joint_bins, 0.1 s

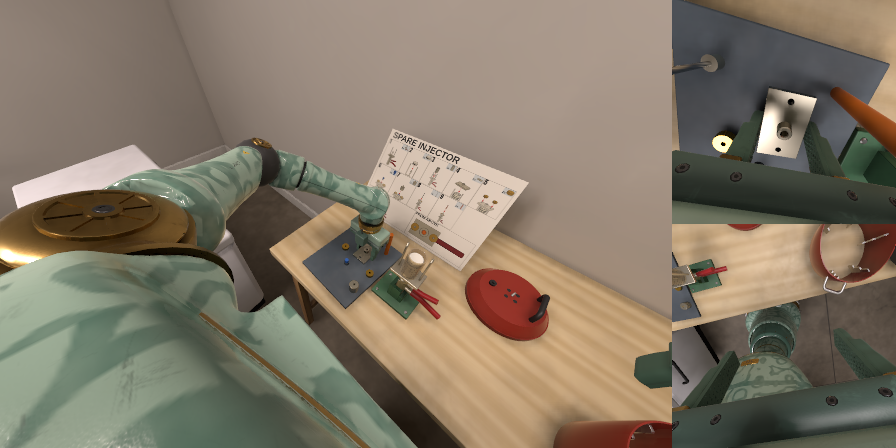R joints 145 42 -105 129 161 -101 111, 306 -149 430, 0 0 -100, 0 -100 0, 110. L joints 73 46 -98 85 96 -75 -116, 478 281 26, -1 -2 -100, -1 -100 2, 47. Torso joints 348. Base. Camera 118 56 622, 47 47 -75, 71 -70 0

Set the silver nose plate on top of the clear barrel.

128 128 128 128 128 128 128 255 130 130 128 132 130 125 130 91 128 128 128 128
